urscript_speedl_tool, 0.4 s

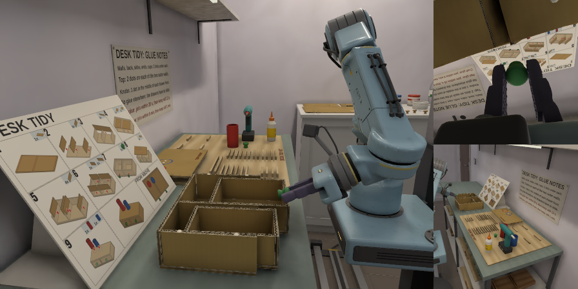R 133 246 544, -87 45 18, -25 -10 -96, 22. Base. Camera 1205, -1 26 96, 100 3 0

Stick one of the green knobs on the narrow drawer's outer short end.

speedl(in_tool([0.111, 0.093, -0.006, -0.15, -0.38, -0.29]), a=5)
rq_move(200)
set_base([0.000, 0.000, 0.000])
